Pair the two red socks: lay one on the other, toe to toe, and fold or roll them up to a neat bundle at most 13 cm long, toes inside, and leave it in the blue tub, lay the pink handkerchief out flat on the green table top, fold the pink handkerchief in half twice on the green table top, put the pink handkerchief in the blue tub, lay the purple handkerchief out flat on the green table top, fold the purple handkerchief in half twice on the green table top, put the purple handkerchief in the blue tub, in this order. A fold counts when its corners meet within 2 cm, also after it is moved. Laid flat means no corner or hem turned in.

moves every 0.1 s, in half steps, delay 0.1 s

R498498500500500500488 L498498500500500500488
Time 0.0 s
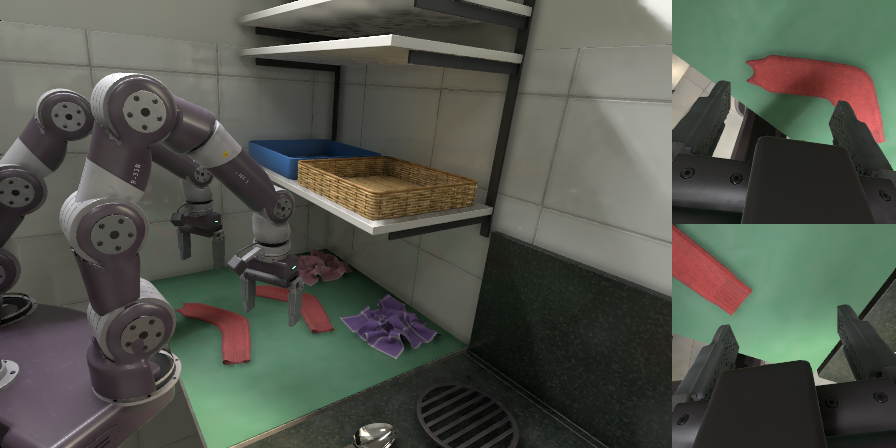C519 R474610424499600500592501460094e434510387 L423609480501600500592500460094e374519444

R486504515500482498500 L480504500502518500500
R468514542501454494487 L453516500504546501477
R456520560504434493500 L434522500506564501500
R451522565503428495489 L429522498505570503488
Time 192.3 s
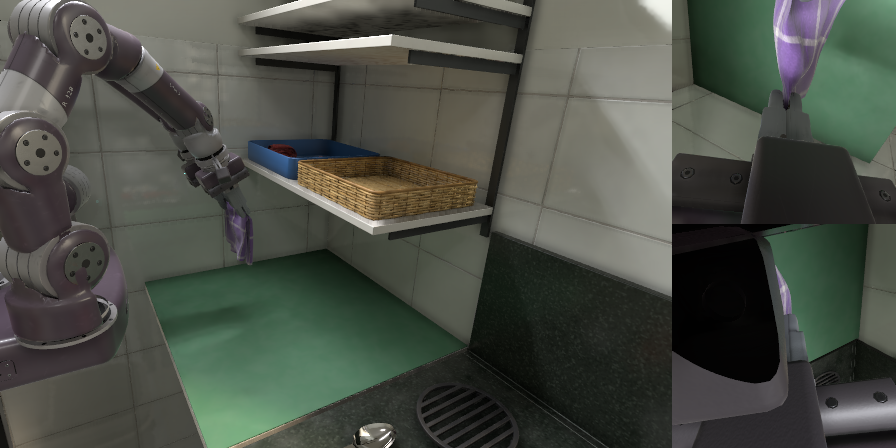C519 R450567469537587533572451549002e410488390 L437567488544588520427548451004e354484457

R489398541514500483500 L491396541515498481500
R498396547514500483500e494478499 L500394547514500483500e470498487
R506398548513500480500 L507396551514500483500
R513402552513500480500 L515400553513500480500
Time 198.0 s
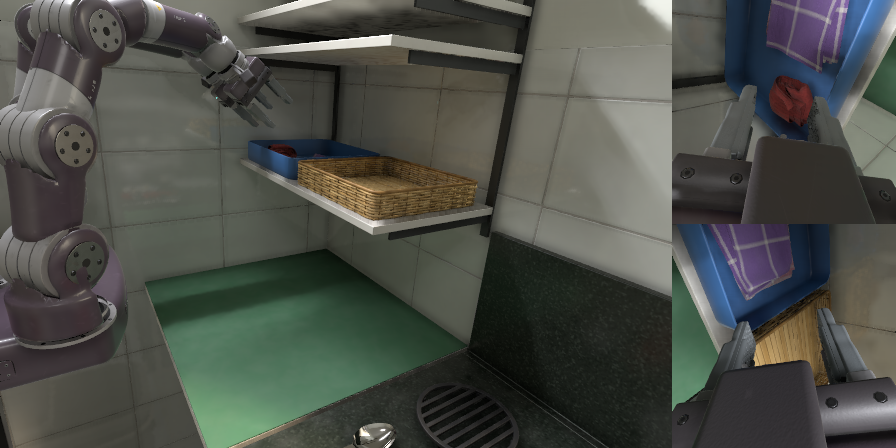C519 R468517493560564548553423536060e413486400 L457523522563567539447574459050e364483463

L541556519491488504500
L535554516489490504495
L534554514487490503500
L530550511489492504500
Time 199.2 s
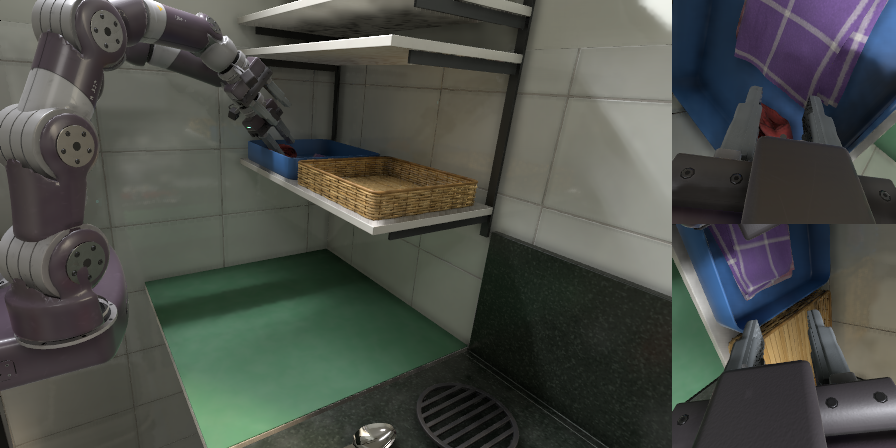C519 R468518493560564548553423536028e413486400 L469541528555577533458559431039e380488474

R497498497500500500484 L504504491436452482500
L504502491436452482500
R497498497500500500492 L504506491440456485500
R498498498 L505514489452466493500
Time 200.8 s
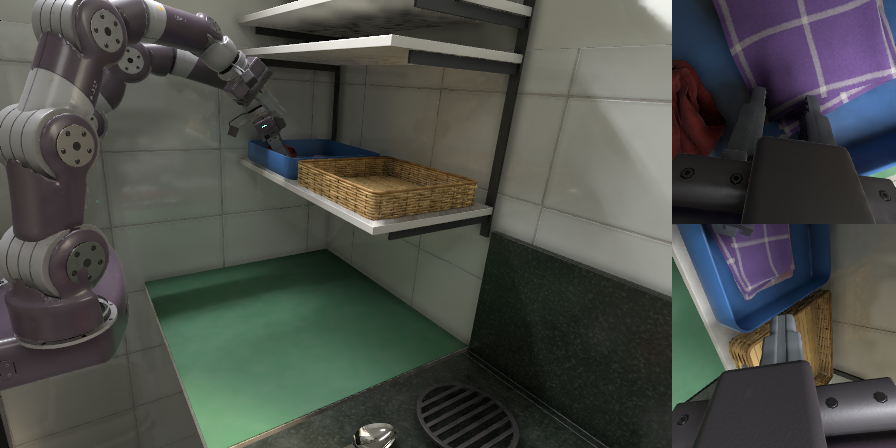C519 R468518493560564548553423536000e413486400 L471550524551586505508501400034e387493481

hold
hold
L500510498500502502497
hold
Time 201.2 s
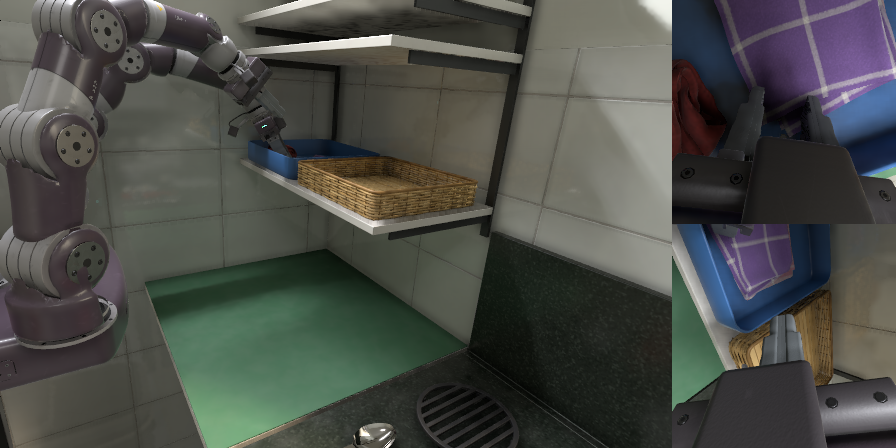C519 R468518493560564548553423536000e413486400 L471550524551586505508501400034e387493481

hold
R502500500
hold
R502500500
L498510500502500500503
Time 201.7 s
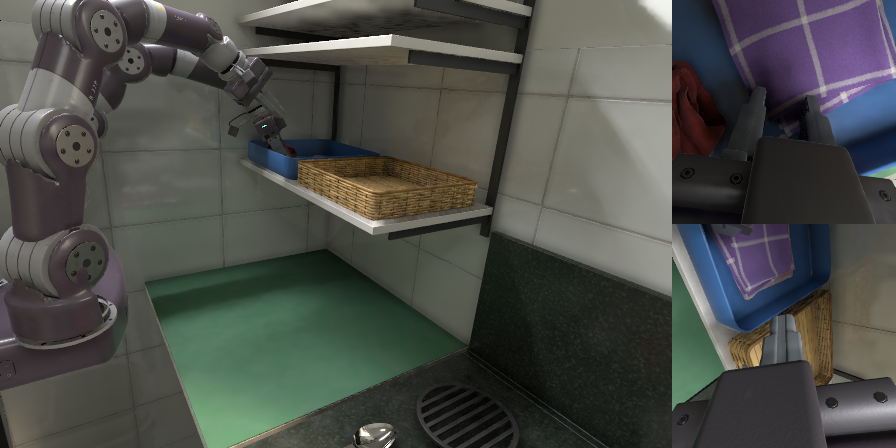C519 R468518493560564548553423536000e413486400 L471550524551586505507501400034e387493482

hold
L500510498502500502497
hold
hold
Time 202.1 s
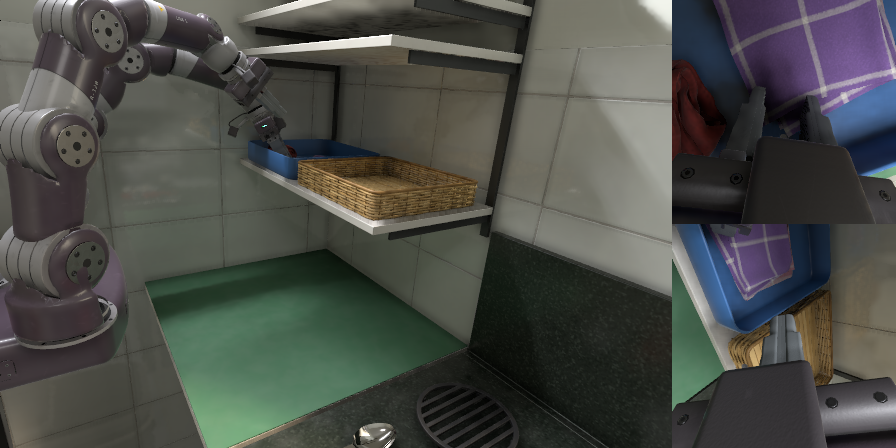C519 R469518493560564548553423536000e413486400 L471550524551586505508502400034e387493481

hold
L500506500
L500504500500500500493
L500504498
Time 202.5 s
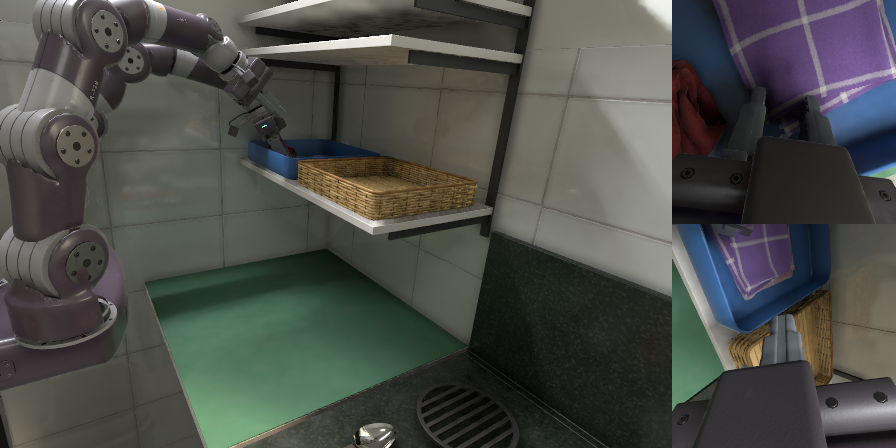C519 R469518493560564548553423536000e413486400 L471550524551586505508501400027e387493481

L500502498502502500495
L503502497
L503502497502500502494
hold
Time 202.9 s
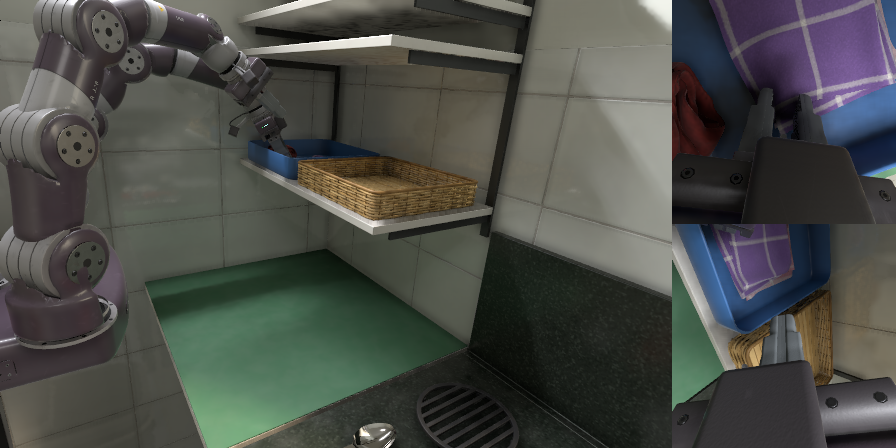C519 R469518493560564548553423536000e413486400 L472550524550586505507502400017e387493481

L502504498500500500495
hold
L500502498
hold
L500500498
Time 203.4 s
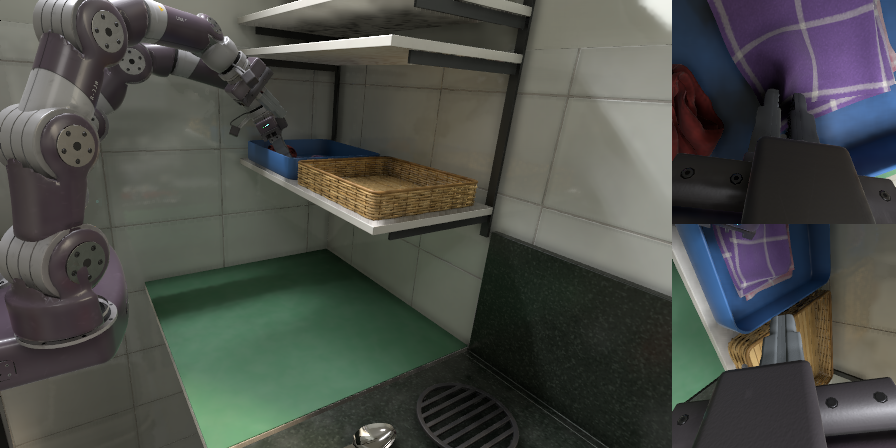C519 R469518493560564548553423536000e413486400 L472550524550586505508501400012e387493481

L500488498500500498500
L500474500501500494500
L497458503505502485500
L494454507511508480500
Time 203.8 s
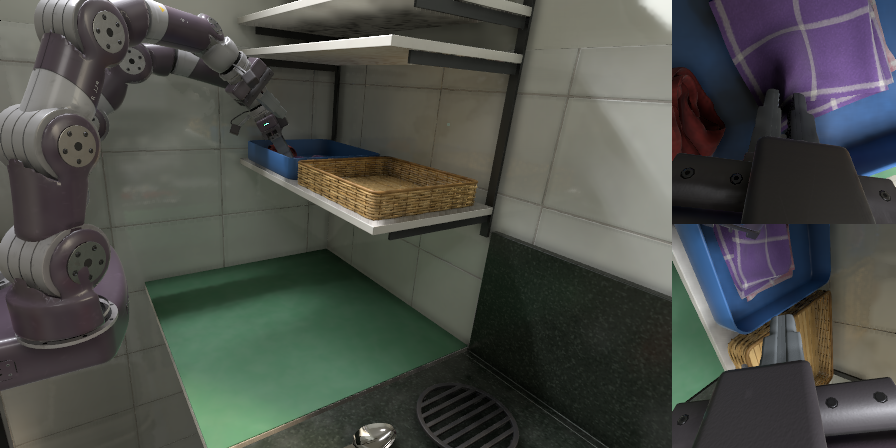C519 R469518493560564548553423536000e413486400 L472547525553585505507502400012e385492480

L494468507527522490500
L494486507546536506500
L495494505554542514500
L495494503556542517500
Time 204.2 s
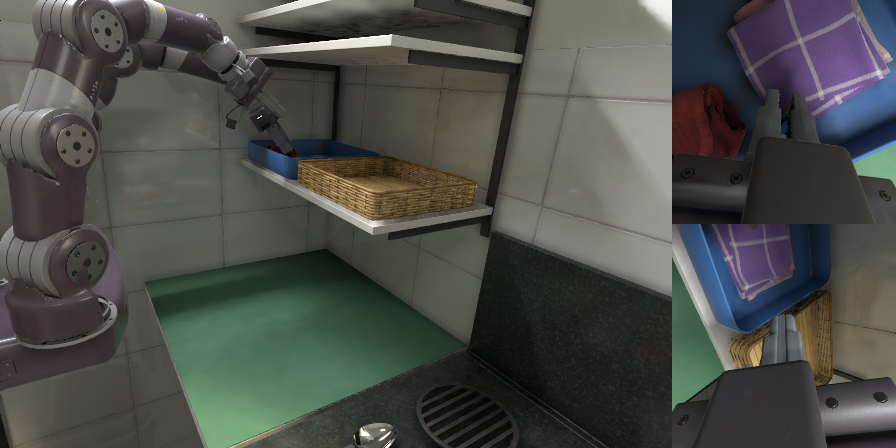C519 R469518493560564548553423536000e413486400 L471541526558580514489525404012e382490478

R498498498 L495492505558542517500
L493490505558542517500
L493494503556542517500
L495494503552538514500
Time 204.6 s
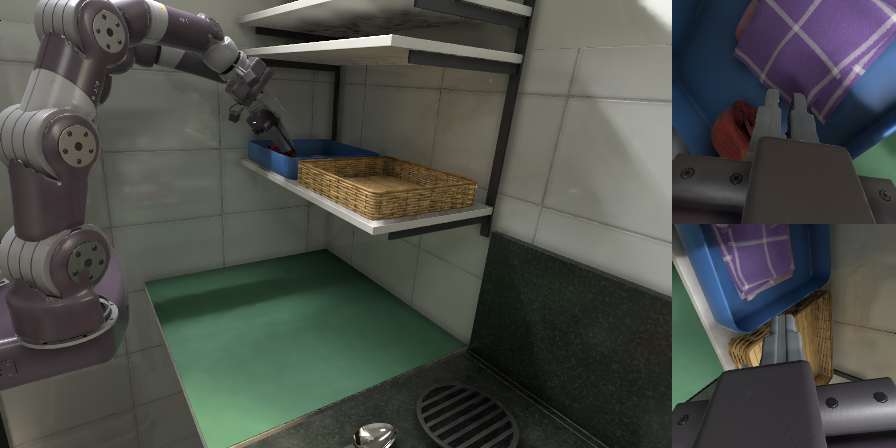C519 R469518493560564548553423536000e413486400 L470540528555578530457557430012e380488473

L498494502533524509500
hold
hold
L498500498500500500500
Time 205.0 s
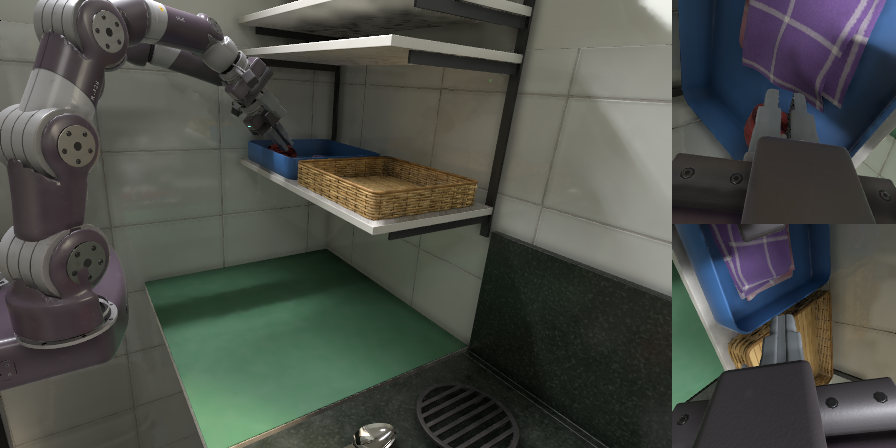C519 R469518493560564548553423536000e413486400 L470540528555575537444566450012e379488472

hold
hold
hold
hold
L500498500
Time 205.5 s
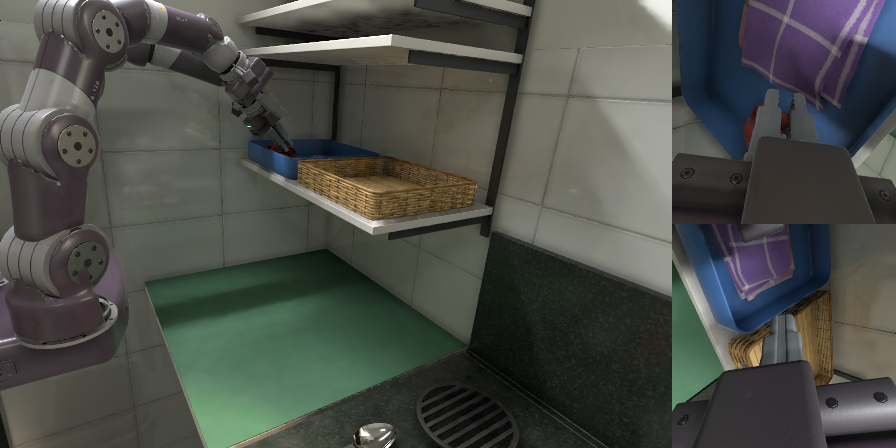C519 R469518493560564548553423536000e413486400 L470540528555575537444566450012e379488472

L500500500
hold
hold
hold
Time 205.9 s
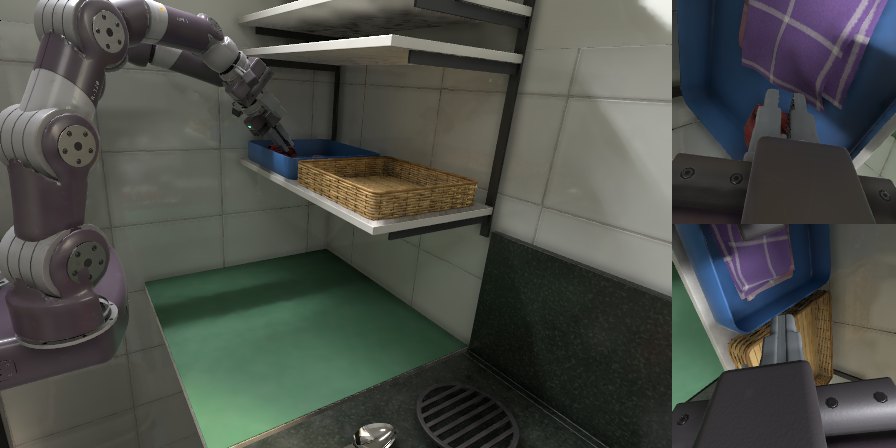C519 R469518493560564548553423536000e413486400 L470540529555575537444566450012e380488472

R507502452500498500510 L501494494493488492504
R515504407500498500519 L506492491487478487506
R518502383 L508490483483474486500
R517504387500502500504 L508492483481472484504
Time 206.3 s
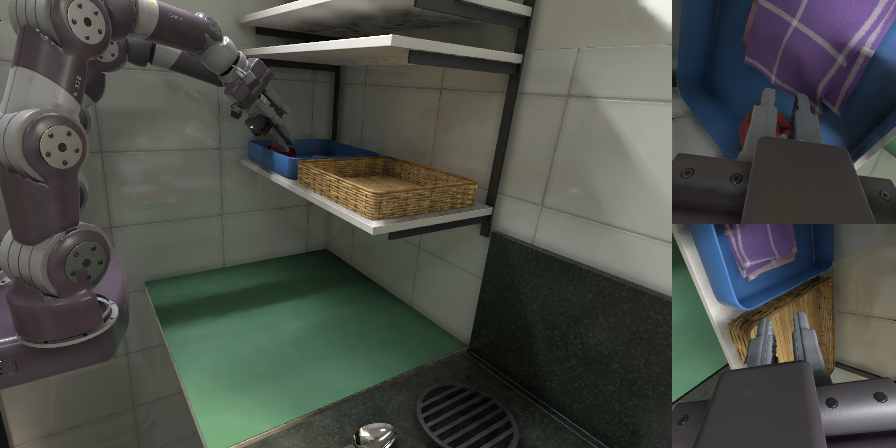C519 R471519479560563549552423536019e410483387 L471539527556574538456565438018e380488472

R513506413e475488439 L507496489478460479500e500502498
R509508443498500502503e480490461 L505498495475448472503e504502493
R505508460e485494474 L504500499472438469500
R502508466498502500504e486498479 L502502498471434467504
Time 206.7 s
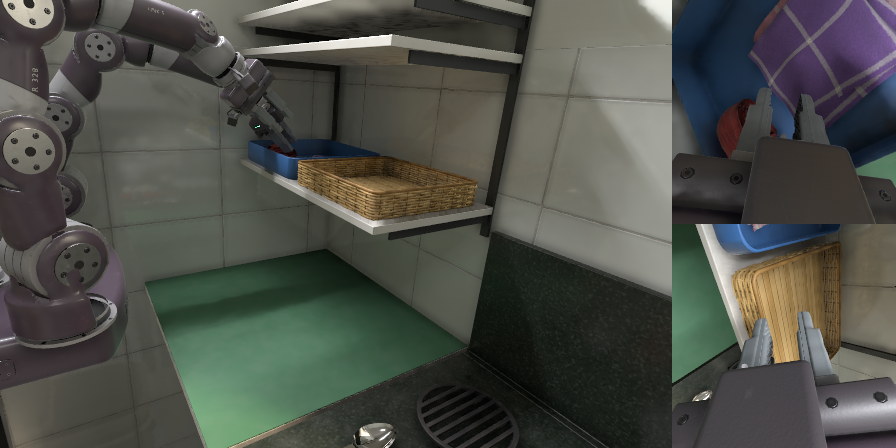C519 R474520464559564549553423536026e405482376 L473539526554571545494557418025e380488470

R502508466e488500481 L503502495471432467500
R502506466500500500503e486500480 L501502494471432467504
R502506466e485500482 L501502494469432466500
R501506467500500500503e485500484 L501502494469434464504
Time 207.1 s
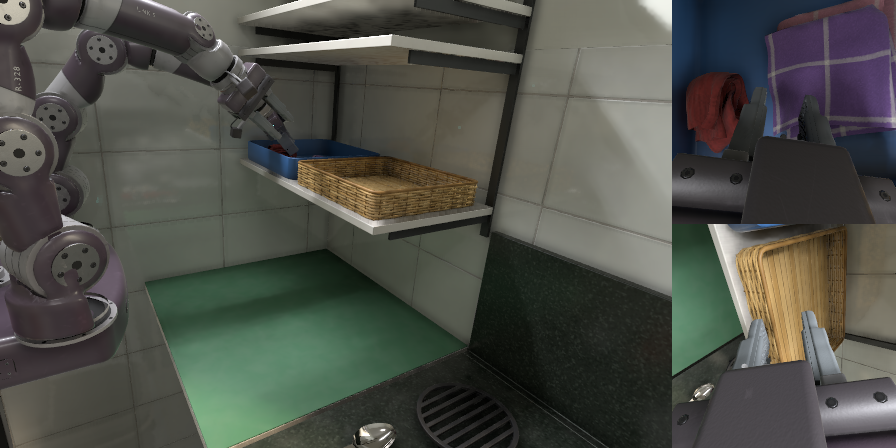C519 R475522457560563549553423536033e402482372 L474540525547570554547533418033e383489469

R501506469 L503502497471432465500
R501506469498502500504 L501504496471432467503
R501506469 L501506494471432467500
R502506472 L500508492470438469503
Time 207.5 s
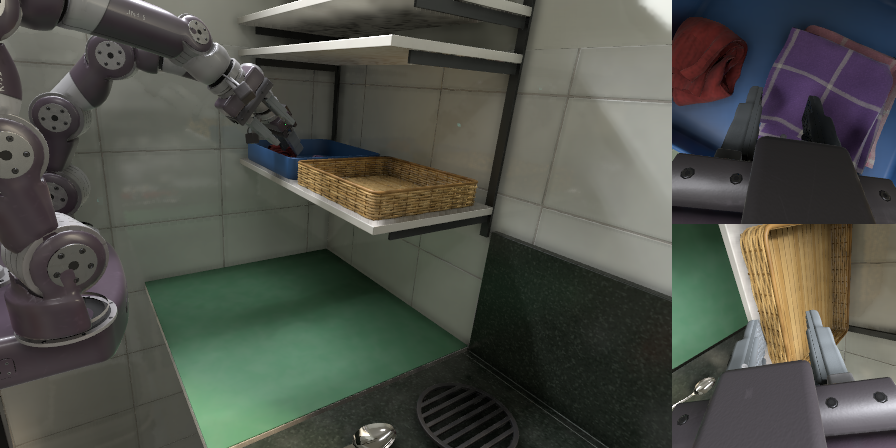C519 R475524451560564548553423536040e398482369 L474541524536572559585500448040e389492469

R500504482 L500520490472464486500
R498502489 L501528486473492500500
R497500495 L500522490483502504500
hold
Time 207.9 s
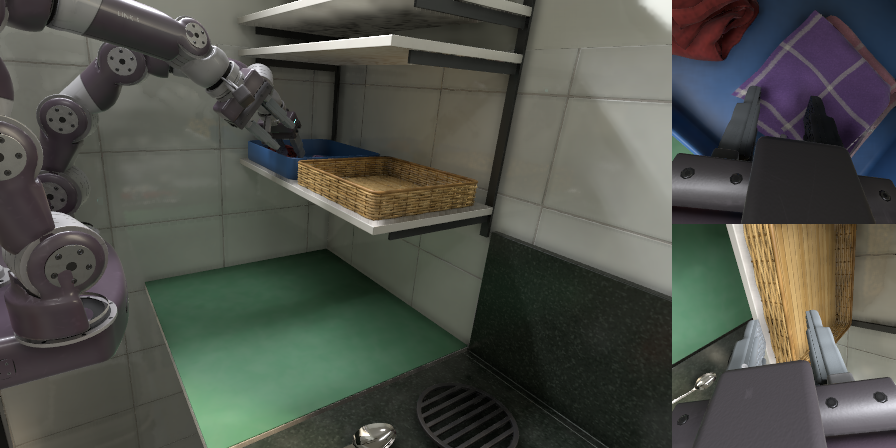C519 R476524448560564548553423536040e397482367 L475546522531580551592488463043e392494470

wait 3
R498498500
hold
hold
R496498499e498512500 L498506500e500514502
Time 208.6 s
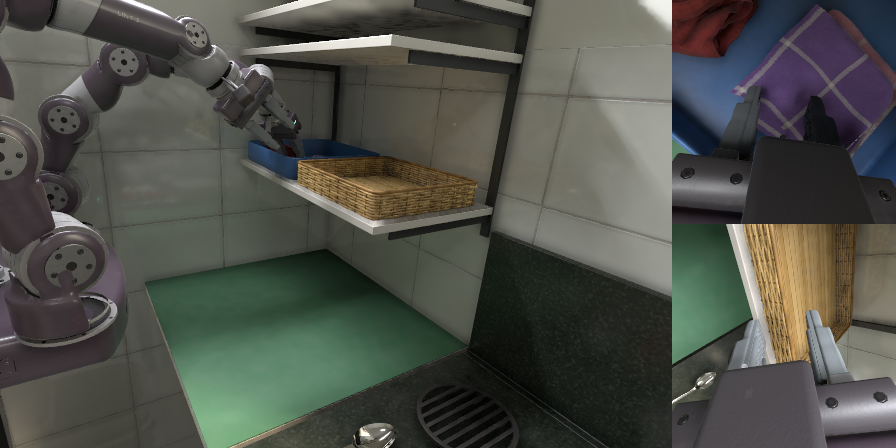C519 R476524448560564548553423536040e397482367 L475546522531580551592488462043e392494471

L498514500498500502500
L498516500496500501500
L498512500496498501500
L496510499
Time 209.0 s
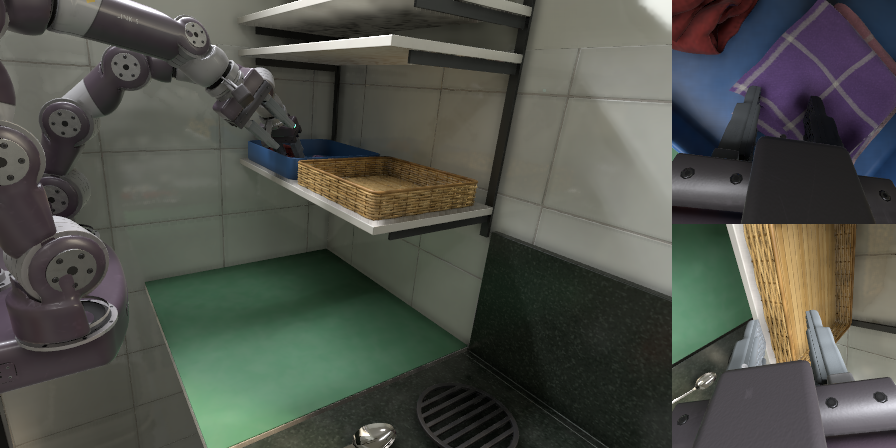C519 R476524448560564548553423536040e397484367 L475549522530582549592488463042e393496471

L498502500498500500497
hold
R498498500 L498502500
hold
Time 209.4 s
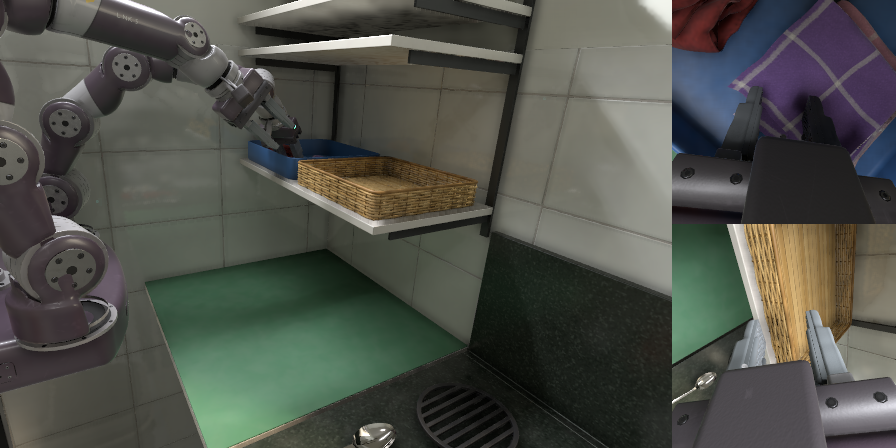C519 R475524448560564548553423536040e397484367 L475549522530582548592488463040e393496471

hold
L500504498500506502505
L501504496501510504508
L501504494501512504500
L501504494502512502503
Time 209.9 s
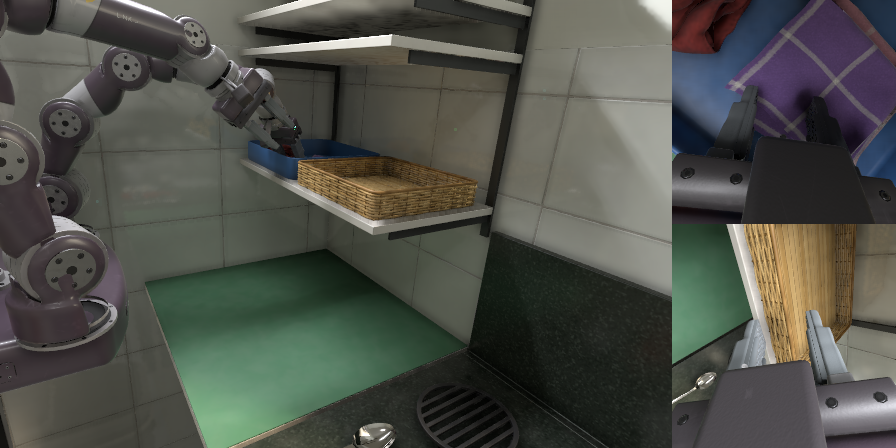C519 R476524448560564548553423536040e397484367 L475549521531582547590491458048e393496471

L501504494500512502500
L501504496500510502500
hold
hold
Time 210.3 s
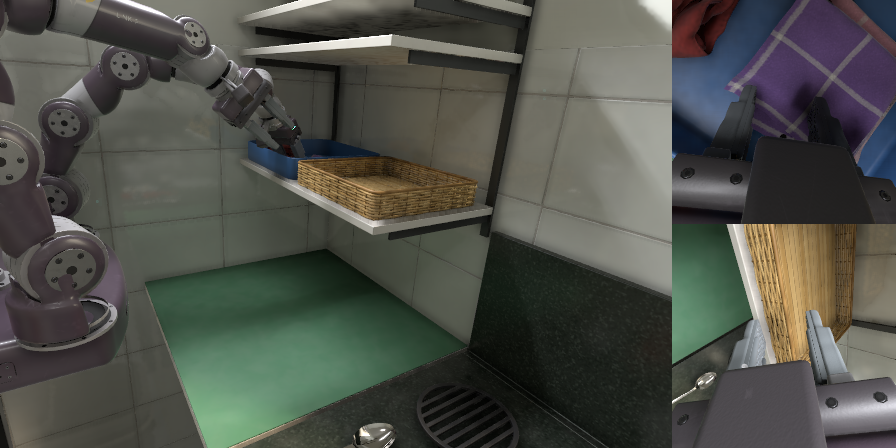C519 R475524448560564548553423536040e397484367 L476549521533583546587492452050e392496471

L500502498500504500500
L501504496500508500505
L501504494500508502500
L501504496500508502503
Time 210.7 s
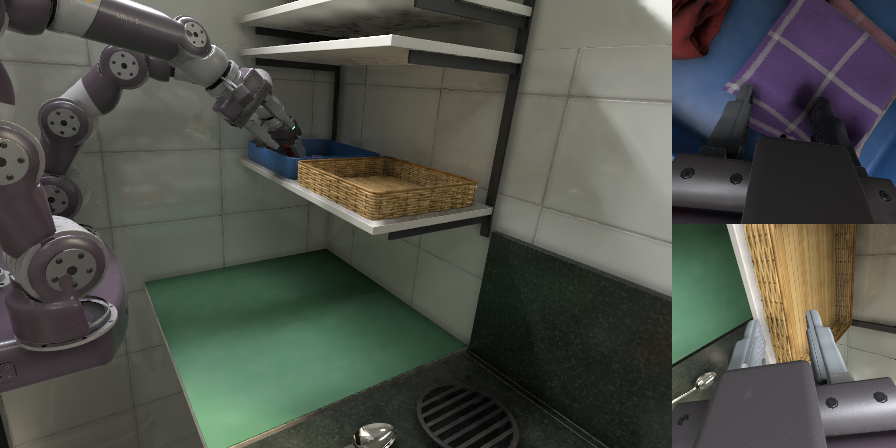C519 R475524448560564548553423536040e397484367 L476549520534582545585493448055e392496471

L501504496500508502500
L499504496500508500503
L501504496500508500500
L501504496500506500500
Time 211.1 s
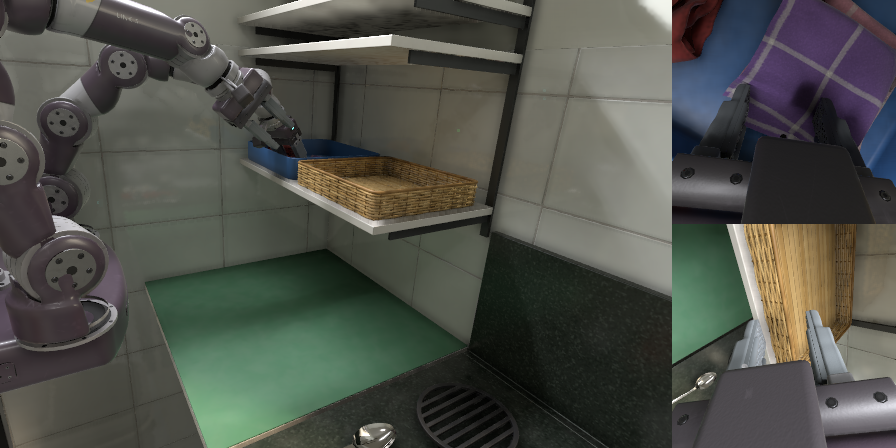C519 R475524448560564548553423536040e397484367 L476549519536582543582494443061e391495471

hold
L500504498498502500500
hold
hold
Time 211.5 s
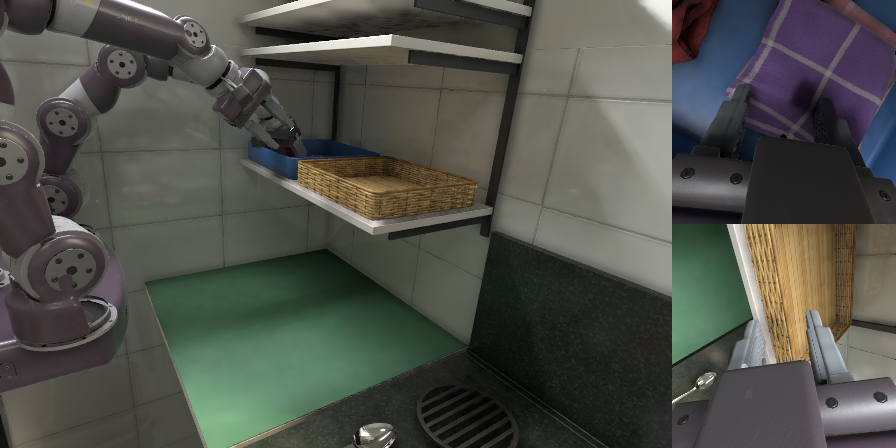C519 R475524448560564548553423536040e397484367 L477549519537582543581493442061e391495471

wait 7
L498494500500500500500
L498484500505500497497
L500466502516506491496
L499454506526514492495
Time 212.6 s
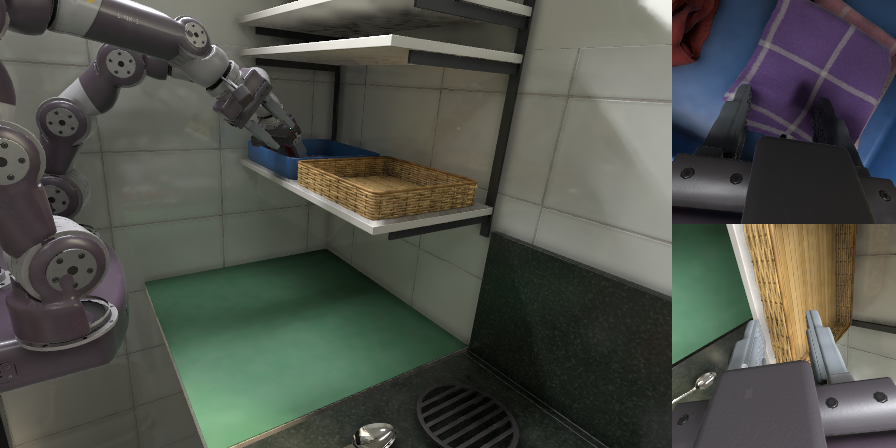C519 R476524448560564548553423536040e397484367 L477546519540579546580495440057e389494470

L496462507532534505500
L494478507533552520493
L493488511533562528500
L491490512532564530493
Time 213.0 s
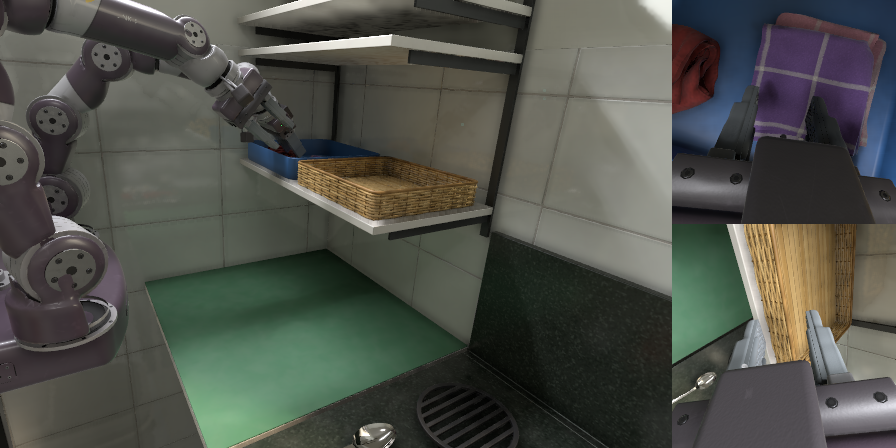C519 R476524448560564548553423536040e397484367 L476541521548572549555518419046e384492469

L492492510534564530500
L492492510535564528493
L490492508533564528500
L490494510534562530491
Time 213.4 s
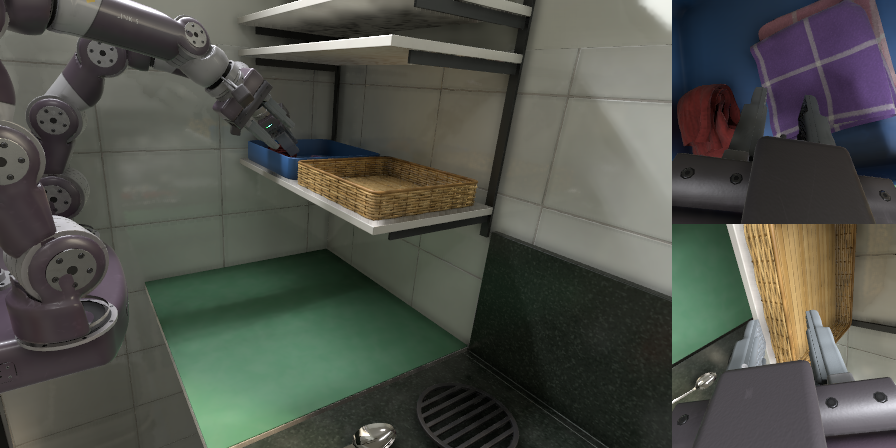C519 R476524448560564548553423536040e397484367 L475539523555572543507547412032e381490470

L487496513536562531500
L486498515536562531490
L482502518538560531500
L479506520538554531500
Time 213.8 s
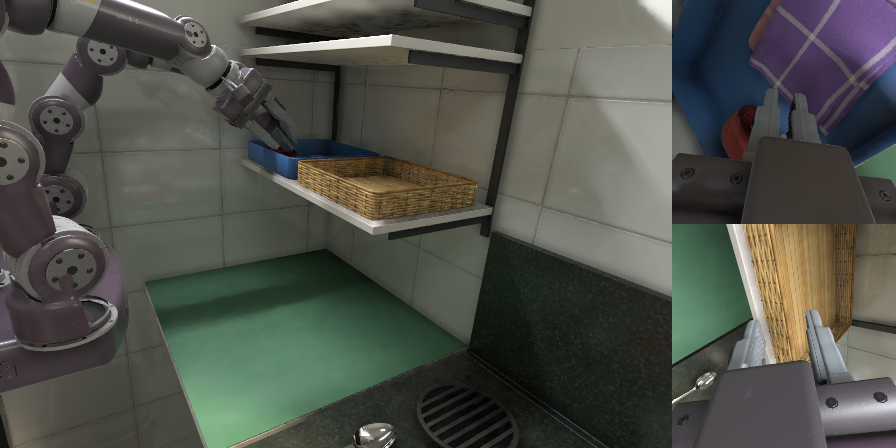C519 R476524448560564548553423536040e397484367 L472539527556574538459564435013e380490472

L485504513526534520500
hold
L498498500502502500500
hold
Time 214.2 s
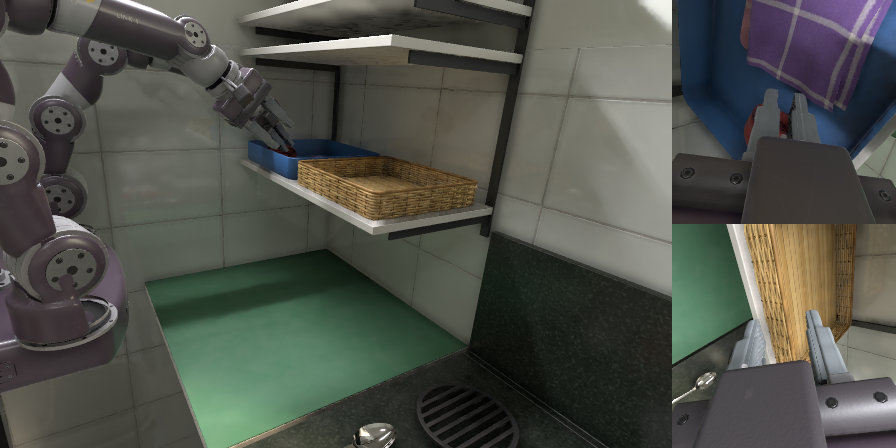C519 R476524448560564548553423536040e397484367 L470540529555574538445566450013e379489472

hold
L507502504491504494500
L517506508481508485500
L520506511477510483500
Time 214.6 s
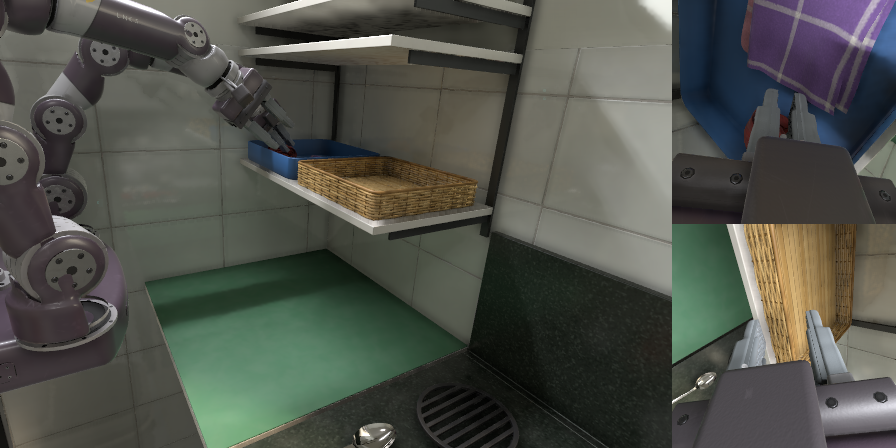C519 R475524448560564548553423536040e397484367 L472541529560574531446566447013e380490474

L520504513479510483500
L520504511479510483500
L519504508479510483500
L511500505487506487500
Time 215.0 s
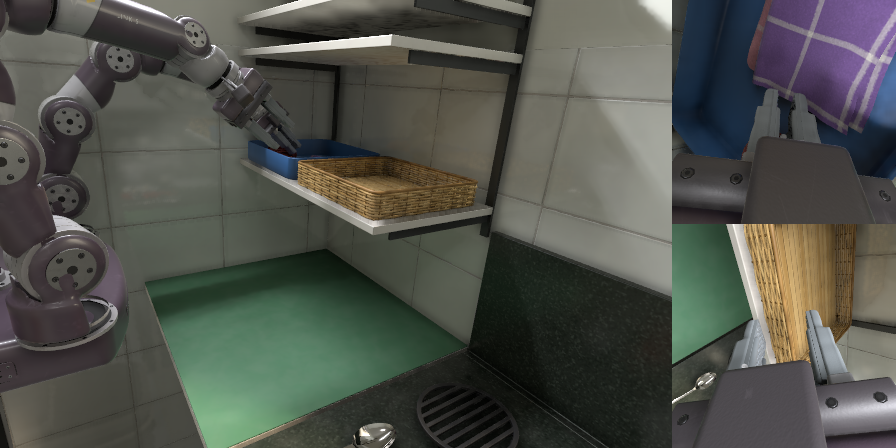C519 R476524448560564548553423536040e397484367 L477542532570570515450563441013e383493481

hold
hold
hold
L496492491485474501495
